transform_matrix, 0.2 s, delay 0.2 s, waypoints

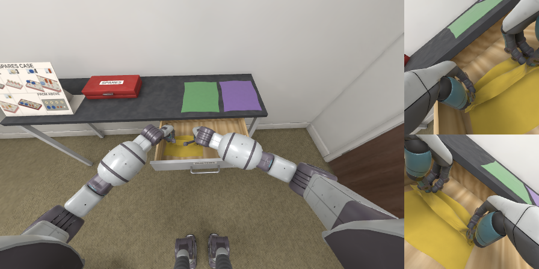R 625 6 701, -2 -1 -100, 99 14 -2, 0, tips 25 55 150, 30 74 152, 6 60 154. L 645 186 701, -2 1 -100, -99 14 2, 0, tips 24 -63 148, 30 -80 153, 7 -54 150. Base. Head -2 56. Camera 160 -2 1477, 56 -2 -83, -4 -100 0
right matrix: -0.141 0.990 -0.022 0.625 0.990 0.140 -0.006 0.006 -0.002 -0.022 -1.000 0.701; gripper: 0.000; thumb: 0.025 0.055 0.150; index: 0.030 0.074 0.152; middle: 0.006 0.060 0.154
left matrix: -0.141 -0.990 -0.017 0.645 -0.990 0.140 0.011 0.186 -0.008 0.018 -1.000 0.701; gripper: 0.000; thumb: 0.024 -0.063 0.148; index: 0.030 -0.080 0.153; middle: 0.007 -0.054 0.150
base: 0.000 0.000 0.000
head: -0.036 0.978

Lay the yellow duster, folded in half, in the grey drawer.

right matrix: -0.148 0.989 -0.015 0.622 0.989 0.148 -0.002 0.006 0.000 -0.016 -1.000 0.701; thumb: 0.025 0.076 0.140; index: 0.029 0.062 0.148; middle: 0.007 0.050 0.148
left matrix: -0.149 -0.989 -0.008 0.642 -0.989 0.149 0.001 0.187 0.001 0.008 -1.000 0.701; thumb: 0.025 -0.080 0.139; index: 0.030 -0.066 0.148; middle: 0.007 -0.052 0.150
base: 0.000 0.000 -0.001
head: -0.037 0.977
